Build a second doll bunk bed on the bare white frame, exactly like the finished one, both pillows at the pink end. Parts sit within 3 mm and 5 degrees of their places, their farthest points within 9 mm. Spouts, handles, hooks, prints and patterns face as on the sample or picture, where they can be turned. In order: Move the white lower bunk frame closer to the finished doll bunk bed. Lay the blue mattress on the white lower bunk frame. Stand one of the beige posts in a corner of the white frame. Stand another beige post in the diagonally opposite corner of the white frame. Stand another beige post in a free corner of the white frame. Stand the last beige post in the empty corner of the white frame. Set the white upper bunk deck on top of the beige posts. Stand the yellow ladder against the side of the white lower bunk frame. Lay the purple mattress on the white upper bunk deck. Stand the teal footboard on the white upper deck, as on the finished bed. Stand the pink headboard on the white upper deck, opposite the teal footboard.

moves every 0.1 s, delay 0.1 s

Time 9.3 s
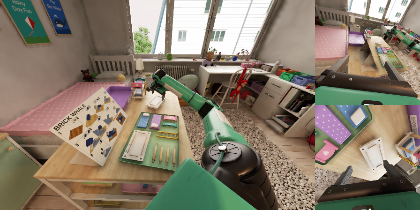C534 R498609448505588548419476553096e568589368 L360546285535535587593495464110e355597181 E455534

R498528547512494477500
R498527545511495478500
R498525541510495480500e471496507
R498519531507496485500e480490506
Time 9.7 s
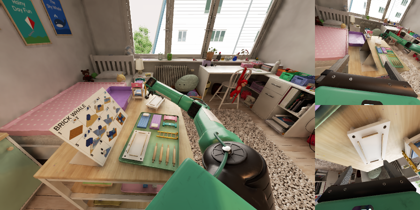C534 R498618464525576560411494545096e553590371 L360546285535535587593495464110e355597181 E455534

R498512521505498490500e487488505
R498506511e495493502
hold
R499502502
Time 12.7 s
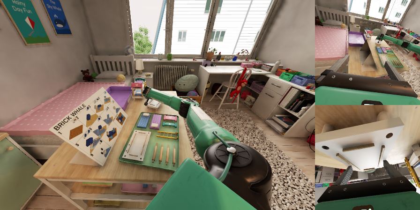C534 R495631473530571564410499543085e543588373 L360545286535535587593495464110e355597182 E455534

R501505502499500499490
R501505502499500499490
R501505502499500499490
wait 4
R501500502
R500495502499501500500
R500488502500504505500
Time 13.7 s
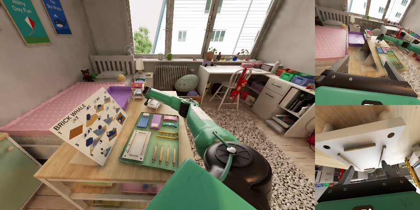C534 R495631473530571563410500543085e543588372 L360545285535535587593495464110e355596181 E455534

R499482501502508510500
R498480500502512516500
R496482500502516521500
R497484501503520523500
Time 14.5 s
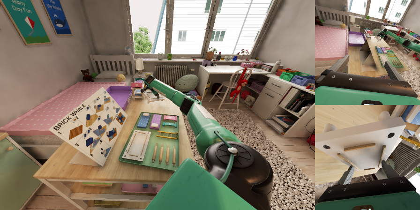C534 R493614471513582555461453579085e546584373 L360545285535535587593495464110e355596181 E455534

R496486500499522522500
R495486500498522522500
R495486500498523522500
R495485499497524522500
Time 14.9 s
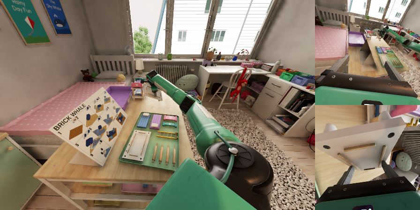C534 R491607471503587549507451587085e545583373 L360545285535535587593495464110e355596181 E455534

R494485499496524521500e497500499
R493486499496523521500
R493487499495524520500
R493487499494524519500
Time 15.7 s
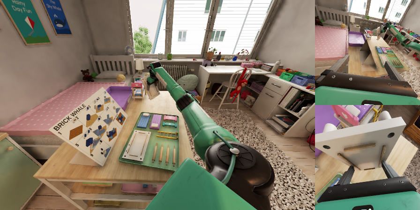C534 R484596467482591537579491561085e539582374 L360546285535535587593495464110e355597181 E455534

R487500496490525517500
R488506496489524517500
R488510496489524517500
R489513497488525516500e495514497
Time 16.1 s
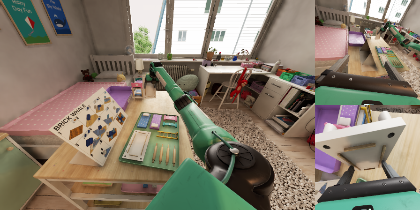C534 R479597465470590531594521527085e537584373 L360546285535535587593495464110e355597181 E455534

R490514497486525515500e493514496
R492516498485524515500
R493516498485524515500
R494517499485524514500
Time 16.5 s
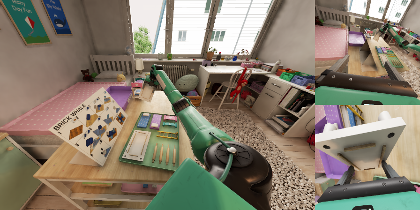C534 R475603463460588524588544485085e534589372 L360545285535535587593495464110e355596181 E455534

R495518499484524513500
R495517500483523513500
R495517500482523512500
R495518500481523512500
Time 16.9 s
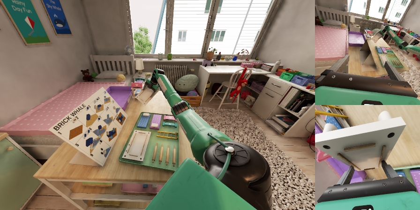C534 R473610462450585517566550445085e532592371 L360545285535535587593495464110e355596181 E455534

R496518500481523511500
R497518500480522511500
R496518500480522511500
R496518500479521510500e495510496
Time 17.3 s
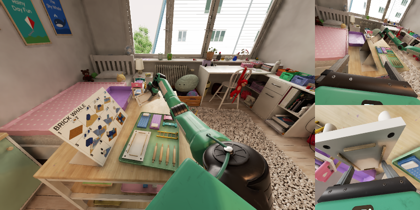C534 R472617461440579511534538414085e531595370 L360545285535535587593495464110e355596181 E455534

R497518501478520509500e494507495
R498517501479519509500
R498516502480518508500
R498513502484514506500
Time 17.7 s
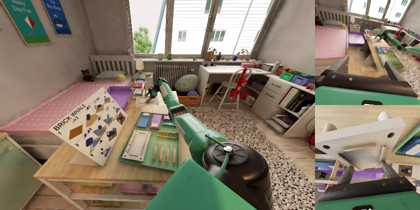C534 R471624460432573505503510401085e528596369 L360545285535535587593495464110e355597181 E455534

R498508503490509504500
R500505503495504502500
hold
hold
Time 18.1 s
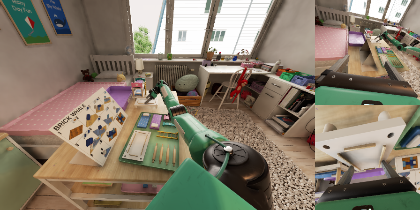C534 R470626460429570503495500400085e528596369 L360545285535535587593495464110e355597181 E455534

hold
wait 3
R500501504
hold
hold
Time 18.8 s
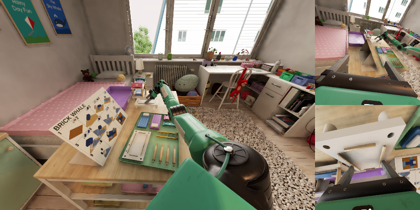C534 R470626460429571503495500400085e528596370 L360545285535535587593495464110e355597181 E455534

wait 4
R500505503
R500508503
R500512502
R501513502
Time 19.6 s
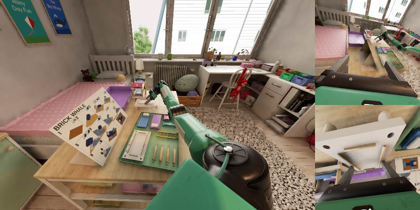C534 R470629460429571504495500400085e528597369 L360545285535535587593495464110e355597181 E455534

R501513503
R500511503
R500508503
R500509503
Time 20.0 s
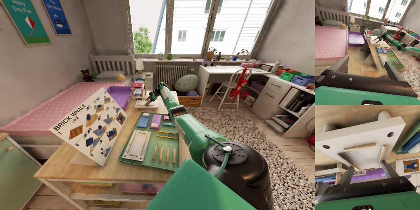C534 R471631460429570504495500400085e528597369 L360545285535535587593495464110e355597181 E455534

hold
hold
R499510503500500499511
hold
hold
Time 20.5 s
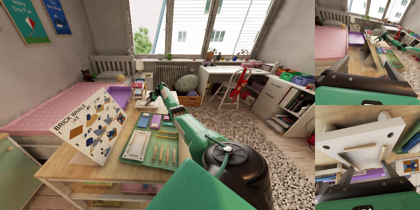C534 R470631461428570504495500400095e528597370 L360545286535535587593495464110e355597182 E455534

hold
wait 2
R499505503 L504502508
R499500503 L510504515
R499493502502497498500 L518506525499500501500
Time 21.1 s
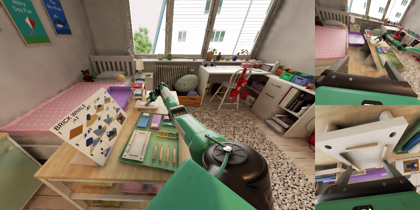C534 R470631460429570504495500400096e528598369 L361546287536535587593495464110e355597183 E455534

R500486500505493498500 L524507532
R501487497510486497500 L529507537499501501500
R500493494514480496500 L531509540499501501500
R499497492516476496500e501507497 L531509542499501501500
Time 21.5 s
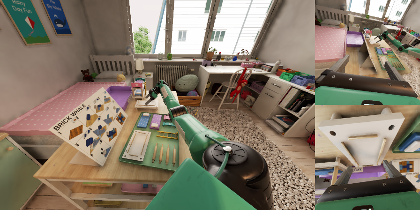C534 R471625458432573501514514402096e529597369 L374549303536537586593496463110e355597195 E455534

R499499491517474496500e501508497 L531509542499500501500
R500500491517474496500e503508497 L531509541499500501500
R500500490517473497500 L531509541499501501500
R500500490516472497500 L531509541499501501500
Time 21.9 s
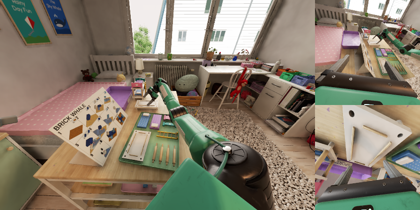C534 R471624453437577496546534418096e530599369 L386552317536539585593497462110e358596210 E455534

R500501490516472498500 L531510541499500501500e509502531
R499500490515472499500 L532509541499500501500e511501533
R500501490514472498483 L531509541498501501500
R500500490514472499500 L531509541
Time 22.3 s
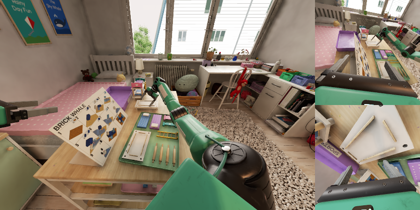C534 R470623447442581490575548454096e531599368 L400555334536541584592498461110e363596227 E455534

R500501489514471500500 L531509541
R500502490513471500500 L532509541499500501500
R500501490512471501500 L532509541
R499501489512471501500e501504499 L531509541499501501500
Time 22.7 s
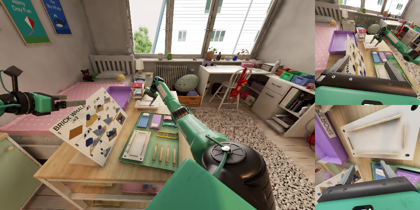C534 R470623442449585484586552500079e533599369 L414558351536543583592498461110e370593242 E455534

R500502489512470501500e501505498 L531509541499501501500
R499502489511470502500 L531509541499500501500
R500502490510470503500 L531510541499500501500
R500502490510469503500 L532509541499501501500
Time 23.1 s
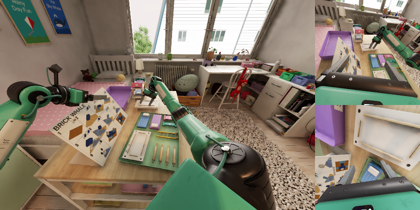C534 R470622436456587479574549546079e533600368 L428562368536545582592499460110e381590256 E455534

R500502490509469503500 L531509540499501501500
R500502489508470504500e512494503 L529509538
R500502489508470505500e515492504 L526508536499500501500
R500502489508469505500e513492503 L520507527
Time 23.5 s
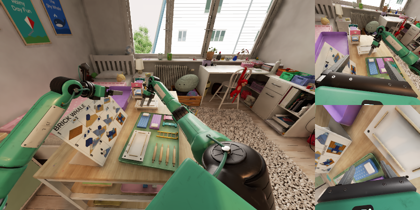C534 R470622431463589472542543580079e537597369 L442565384537546581591500459110e393585268 E455534

R499503489507469505500e510492503 L513505518
R500503489506469506500e510491504 L504503509
R500503490505469507500e507492503
R500503490505469507500e507492502
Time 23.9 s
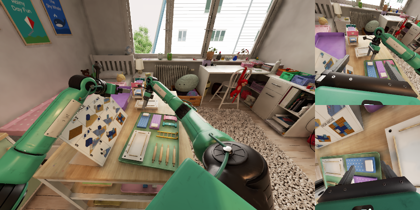C534 R470623425470589466497534594079e540593370 L446566390536547580591500459110e397584271 E455534

R500503490505469507500e507492502
R500503490504470508500e507492502 L500502502
R500505489503470508500e505493502
R500504489502469509500e505492502
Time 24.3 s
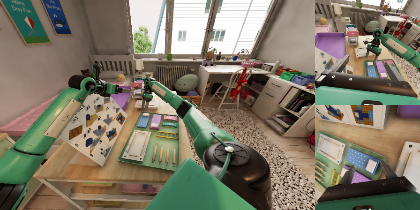C534 R470624420477589461452524584079e541590372 L446566390536547581591500459110e397584271 E455534

R500504489502469509500e503494502
R500505490502469510500e503492503
R499506490501470510500e502492502
R500506491500471510500e502491502
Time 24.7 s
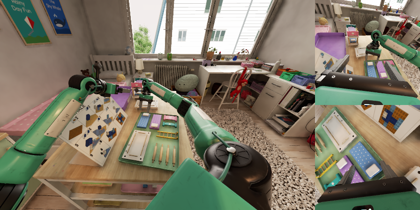C534 R470625414484588455417512554079e542587372 L446566390536547581591500459110e397584271 E455534

R500506492500473509500e501495501
R500505494500480507500e501499500
R500504496499487505500
hold
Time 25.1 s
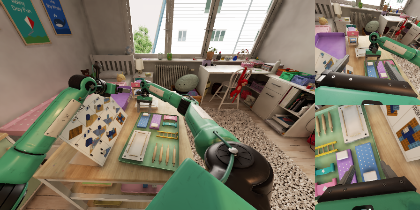C534 R470626410490587451402501522079e541586373 L446566390536547581591500459110e397584271 E455534

R500503501500498501500
hold
hold
hold
